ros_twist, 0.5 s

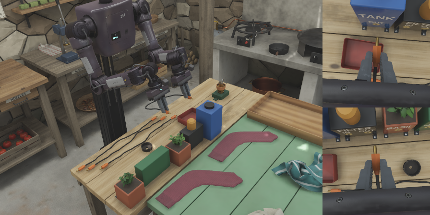R 570 -141 193, 37 -1 -93, -2 -100 0, 13. L 574 34 191, 37 0 -93, -2 -100 0, 13. Base. Camera 1422 -1029 1014, -59 60 -55, 74 67 -7

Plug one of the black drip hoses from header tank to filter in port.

right_twist: {linear: {x: 0.033, y: -0.001, z: -0.106}, angular: {x: 0.00, y: 0.00, z: 0.00}}
right_gripper: {position: 0.000}
left_twist: {linear: {x: 0.046, y: 0.002, z: -0.156}, angular: {x: -0.02, y: 0.00, z: 0.00}}
left_gripper: {position: 0.000}
cmd_vel: {linear: {x: 0.000, y: 0.000}, angular: {z: 0.000}}
